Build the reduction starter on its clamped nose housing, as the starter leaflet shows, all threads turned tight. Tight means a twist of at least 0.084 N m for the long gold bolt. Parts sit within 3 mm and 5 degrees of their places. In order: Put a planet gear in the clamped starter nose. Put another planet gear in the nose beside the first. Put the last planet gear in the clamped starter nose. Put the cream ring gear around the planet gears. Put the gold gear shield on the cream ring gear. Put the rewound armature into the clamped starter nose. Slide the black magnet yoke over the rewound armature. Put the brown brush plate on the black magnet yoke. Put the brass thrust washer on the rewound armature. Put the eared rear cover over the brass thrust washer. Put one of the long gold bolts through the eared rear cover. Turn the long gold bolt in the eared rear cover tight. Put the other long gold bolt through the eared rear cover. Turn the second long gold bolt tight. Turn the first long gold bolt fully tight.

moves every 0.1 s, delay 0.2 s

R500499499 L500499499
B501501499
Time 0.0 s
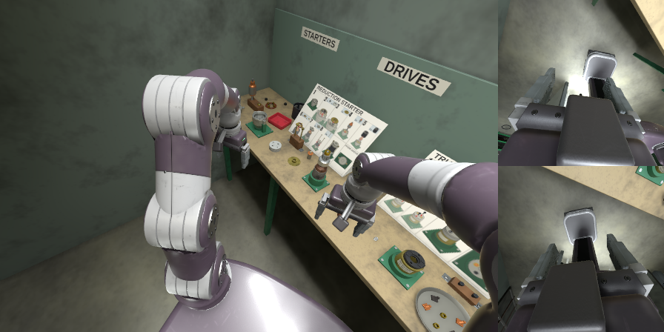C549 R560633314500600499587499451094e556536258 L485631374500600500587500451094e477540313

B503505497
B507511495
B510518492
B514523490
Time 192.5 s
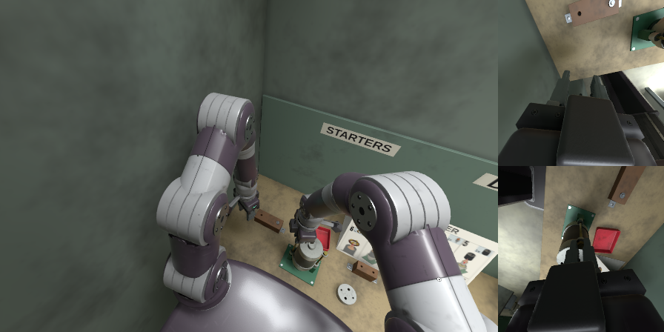C549 R543678320500600500503500600012e548560286 L497678347500600500558500419042e489555327

R500499499500556500500
R500499499500558501500
R500499499500558501500
R500499499500558500500
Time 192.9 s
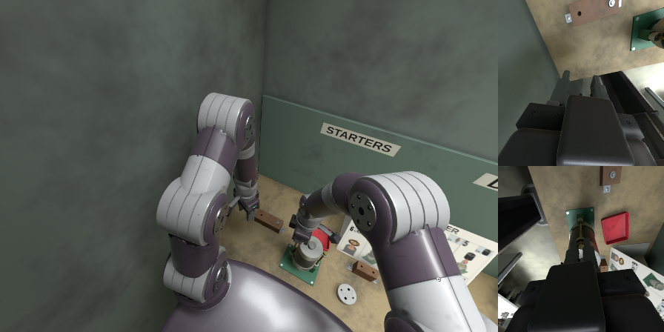C549 R543678320501600499553500585012e548560286 L497678347500600500558500419042e489555327

R500499499500558500500
R500499499501559500500
R500499499501559500500
R500499499501558501500
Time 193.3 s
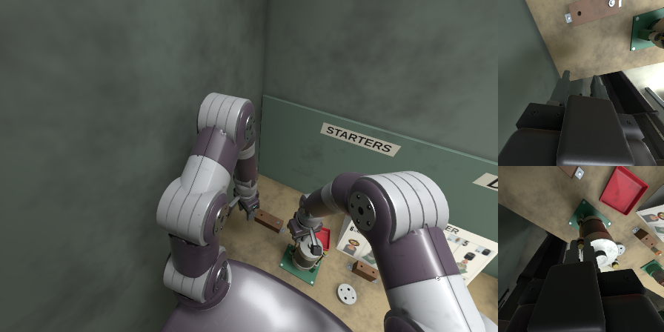C549 R543678321501600499598499518012e548560286 L497678348500600500558500419042e490555327

R500499499501558501500
R500499499501559500500
R500499499500559500500
R501499499500558501500
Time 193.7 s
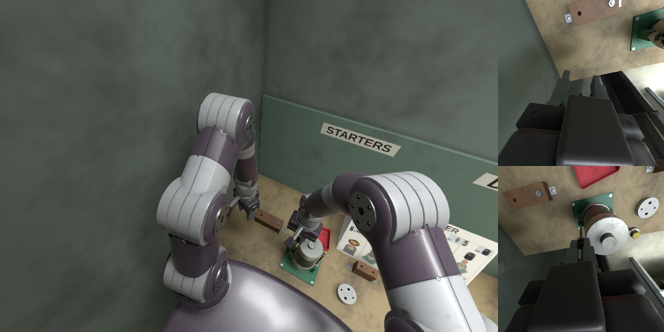C549 R543678321500600499579499439012e548560286 L497678348500600500558500419042e490555327

R501499499501558500500
R501499499501559500500
R501499498501559500500
R501499498501558500500
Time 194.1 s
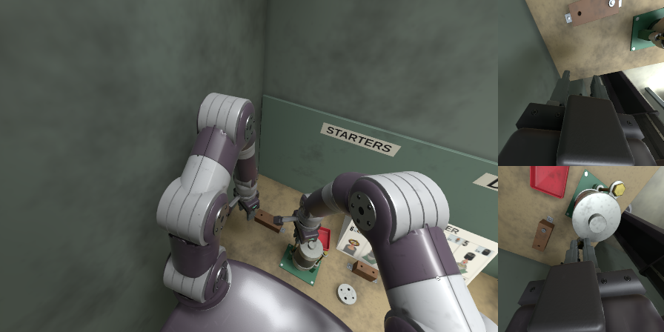C549 R543678321500600499508499400012e548560286 L497678348500600500558500419042e490555327

R501499498500558500500
R501499498500555500500
R500499498500536500500
hold
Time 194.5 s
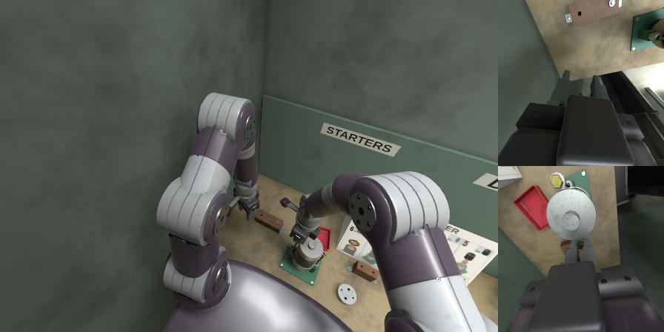C549 R543678321500600499431500427012e548560286 L497678348500600500558500419042e490555327

hold
hold
hold
R500499498500500500510
hold
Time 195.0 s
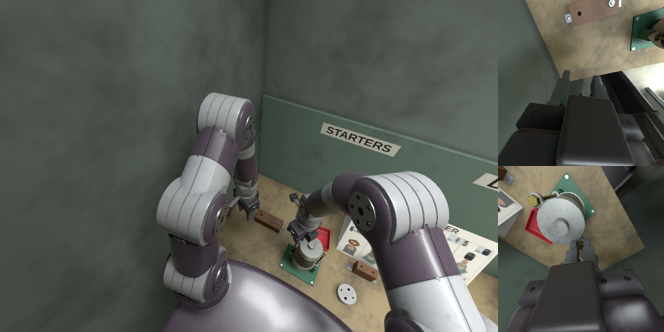C549 R543678321500600499412500452012e548560286 L497678347500600500558500419042e489555327

hold
hold
R501500499500496500500
R501500499500477500500
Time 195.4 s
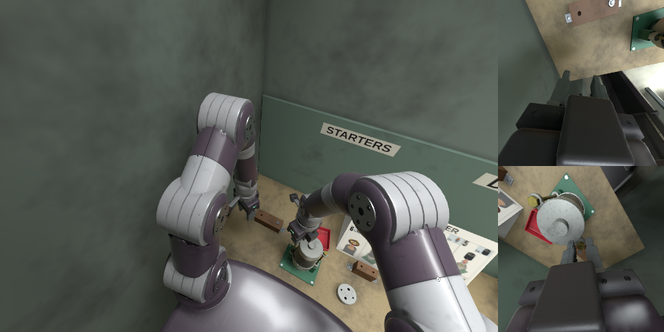C549 R543678320501600499412500453022e548560286 L497678348500600500558500419042e490555327

R500499499500456500500
R500499499500444500500
R500499499500441500500
R500499499500441500500
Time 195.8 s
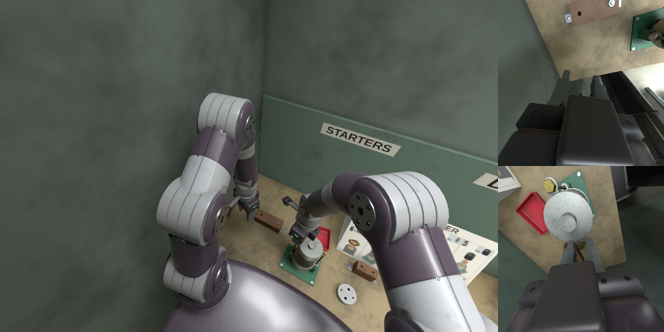C549 R543678321501600499439500421022e548560286 L497678348500600500558500419042e489555327

R500499499500441500500
R501499498500442500500
R501499498500442500500
R500499499500442500500
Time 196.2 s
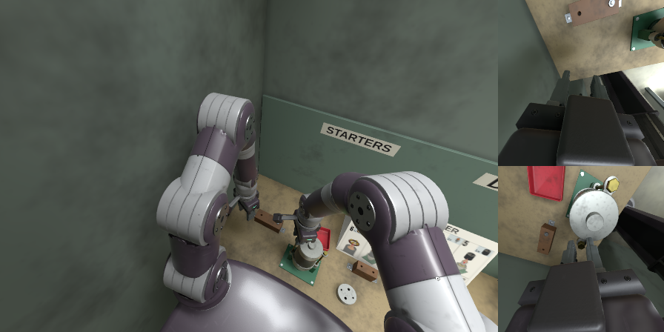C549 R543678321501600499518499402022e548560286 L497678348500600500558500419042e490555327

R500500499500441500500
R500500499500441500500
R500499498500441500500
R500499499500442500500
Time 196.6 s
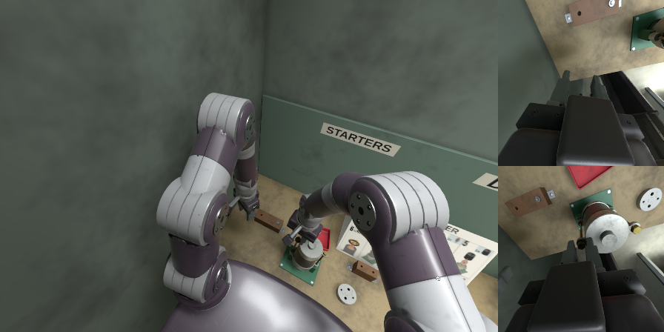C549 R543678321500600500585499448022e548560286 L497678348500600500558500419042e490555327

R500499499500442499500
R501499499500442499500
R500499498500441500500
R500499498500441500500
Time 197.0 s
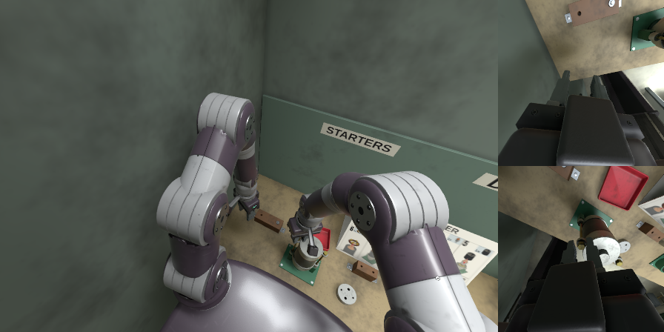C549 R543678321501600500596500528022e548560286 L497678348500600500558500419042e489555327

R500499499500442500500
R500499499500442499500
R501500499500445499500
R501500499500465500500
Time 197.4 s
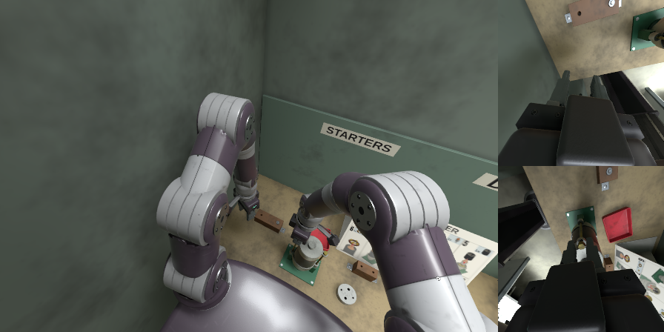C549 R543678321500600499543500590022e548560286 L497678348500600500558500419042e490555327

R500499499500486500500
hold
R500499498500500500478
hold
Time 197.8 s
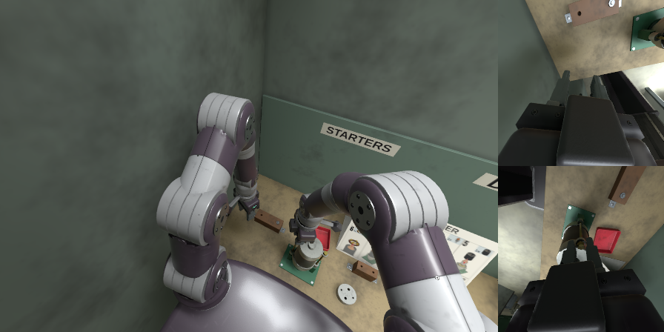C549 R543678321501600499502501600022e548560286 L497678348500600500558500419042e490555327

hold
hold
R500500499500504500500
R500500499501523500500
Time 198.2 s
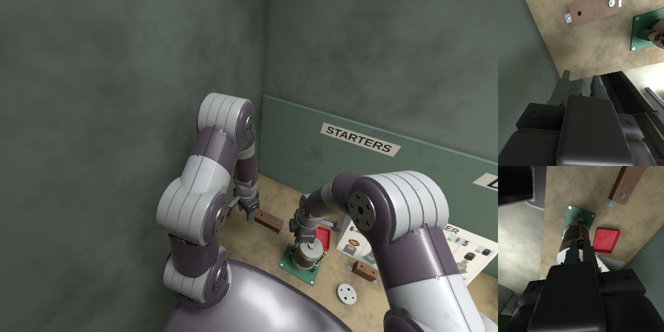C549 R543678321501600499503501600012e548560286 L497678348500600500558500419042e490555327

R500500499501545500500
R500500499500556501500
R500500499500558501500
R500500498500558500500
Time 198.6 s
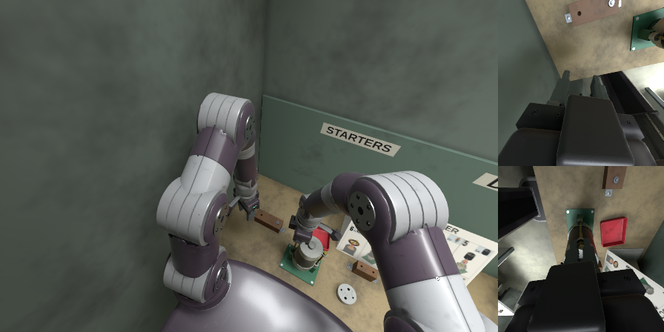C549 R543678321501600500543500590012e548560286 L497678348500600500558500419042e490555327

R500500498500559500500
R500500498500559500500
R500500498501558500500
R500500498501558501500
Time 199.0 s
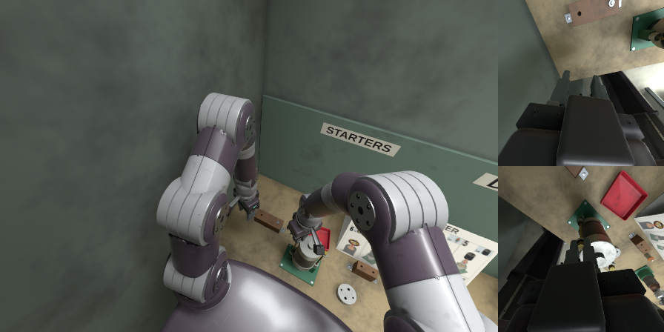C549 R543678321501600499596500528012e548560286 L497678348500600500558500419042e490555327

R500500498500558501500
R500500498500559501500
R500500498500559500500
R500500498500558500500
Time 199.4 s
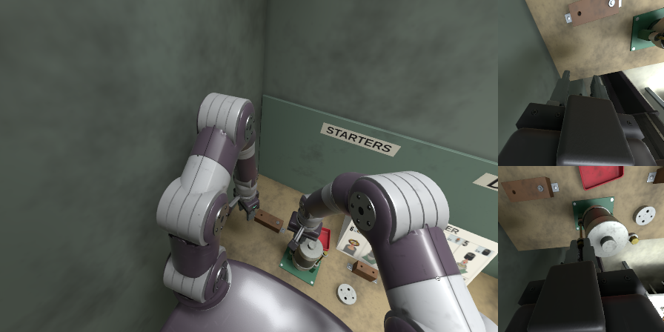C549 R543678321500600499585499448012e548560286 L497678348500600500558500419042e489555327

R500500499500558501500
R500500499501559501500
R500499499501559500500
R500499499500559500500
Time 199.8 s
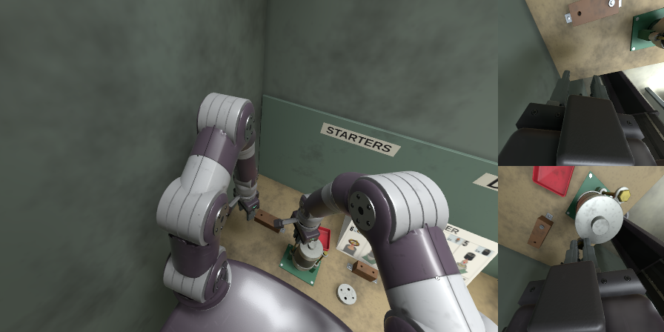C549 R543678321500600499518499402012e548560286 L497678348500600500558500419042e489555327

R500499499500558500500
R500499499501558500500
R500500499501555500500
R500499499501536500500
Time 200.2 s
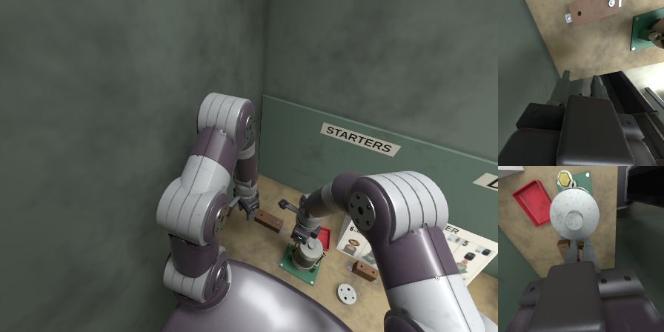C549 R543678321501600499439500421012e548560286 L497678348500600500558500419042e490555327

hold
R500499499500502500500
hold
hold
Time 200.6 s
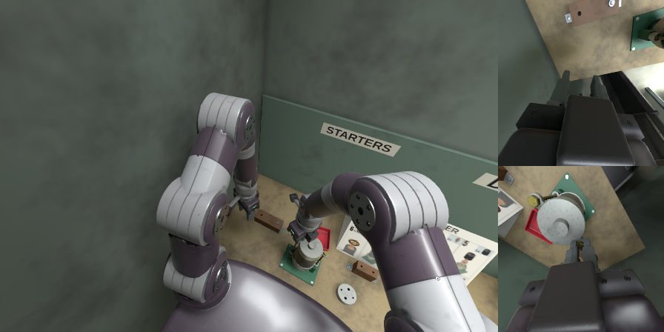C549 R543678321501600499412500453012e548560286 L497678348500600500558500419042e490555327

R500499499500500500510
hold
hold
hold
R500500498500496500500
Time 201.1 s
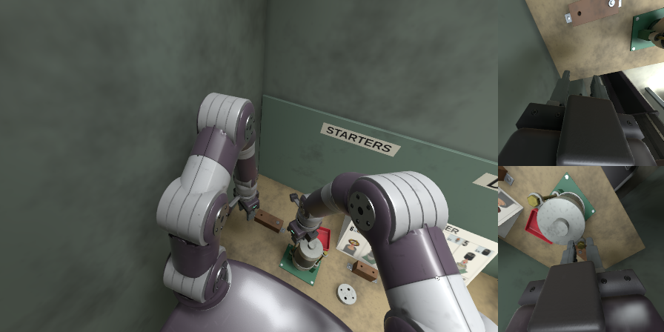C549 R543678321501600499412500453022e548560286 L497678348500600500558500419042e490555327

R500500498500476500500
R500499498500455500500
R501499499500444500500
R501499499500442500500
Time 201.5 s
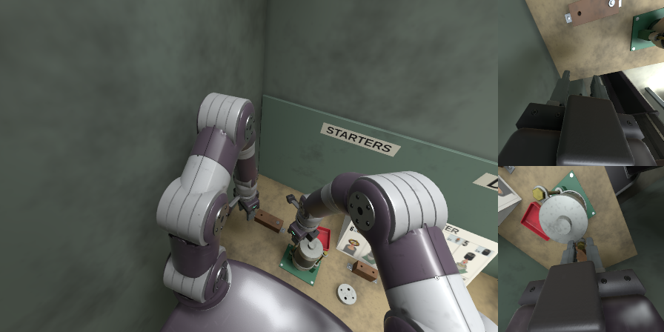C549 R543678321501600499424500434022e548560286 L497678348500600500558500419042e490555327

R500499499500442500500
R500499499500442500500
R500499499500441500500
R500500498500441500500
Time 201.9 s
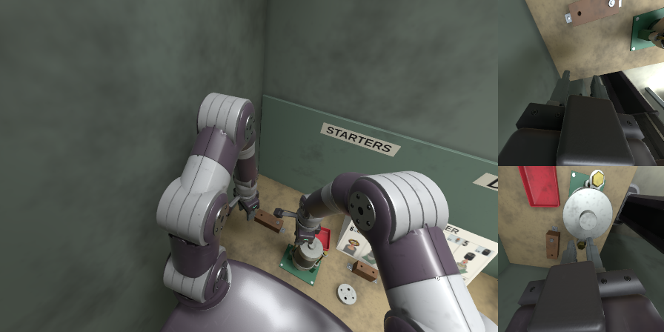C549 R543678321501600500497500400022e548560286 L497678348500600500558500419042e490555327

R500500498500442500500
R500499499500442500500
R501499499500441500500
R501499499500441499500
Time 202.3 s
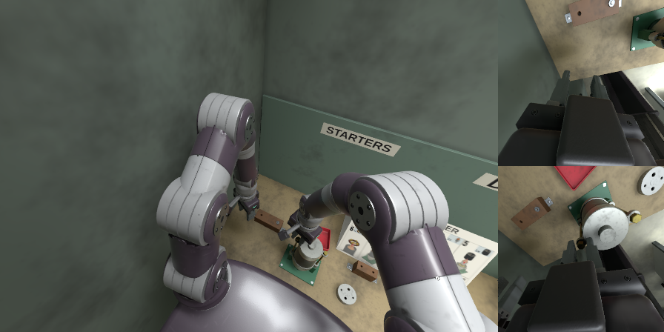C549 R543678320500600500572500431022e548560286 L497678348500600500558500419042e490555327

R500500498500442499500
R500499499500442500500
R500499499500442500500
R500499499500441500500
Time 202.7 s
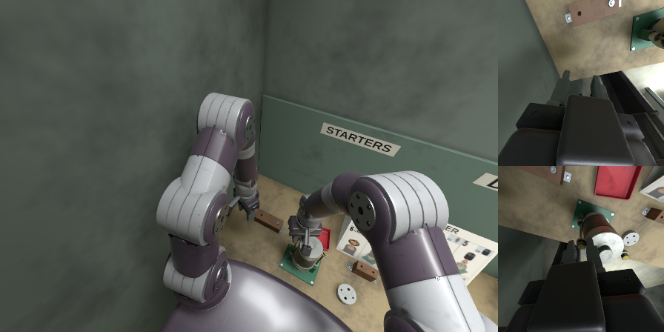C549 R543679320501600500600500508022e548560286 L497678348500600500558500419042e490555327

R500500498500441499500
R500499498500442499500
R500499498500442499500
R500499499500445500500
